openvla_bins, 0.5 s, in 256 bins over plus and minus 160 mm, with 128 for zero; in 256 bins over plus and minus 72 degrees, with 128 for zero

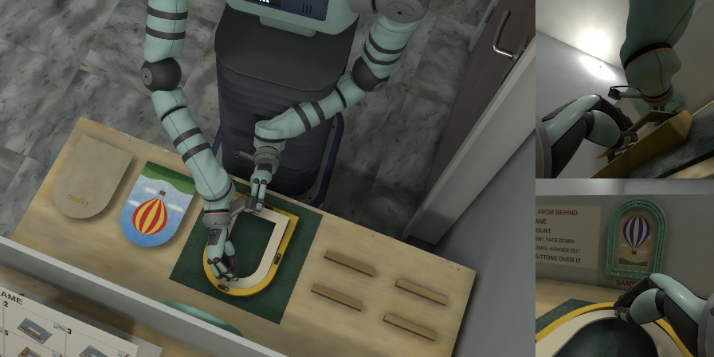R -76 216 1581, 45 81 37, -50 58 -65, 0, tips 12 36 103, 19 43 105, 4 41 105. L -32 70 1632, -19 98 2, -9 -4 100, 2, tips 13 -30 105, 18 -43 105, 4 -45 104. Base. Camera 1577, 3 -38 -92

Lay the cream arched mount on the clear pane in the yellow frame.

128 128 128 128 128 128 0 128 128 128 128 128 128 128 128 128 128 128 128 128 128 128 44 128 133 128 128 122 128 127 124 129 128 128 128
